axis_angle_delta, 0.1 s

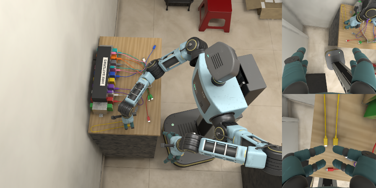R 502 -38 858, 0 0 -100, -3 -100 0, 14, tips 19 -15 109, 19 15 109, -19 16 109, -19 -15 109. L 344 229 1153, 29 -21 -93, -21 -97 15, 112, tips 19 66 131, 19 -66 131, -19 -66 131, -19 66 131. Base. Camera 522 477 2435, -8 -39 -92, -97 22 -1

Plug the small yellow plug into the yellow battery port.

right position: 0.1 1.1 -0.6; rotation: 0.04 -0.18 -0.98 1.7; gripper: 1.4; thumb: 0.0 0.0 0.0; index: 0.0 0.1 0.0; middle: 0.0 0.0 0.0; ring: 0.0 -0.1 0.0
left position: 0.0 0.0 0.0; rotation: 0.04 -0.96 -0.26 0.1
base: 0.0 0.0 0.0
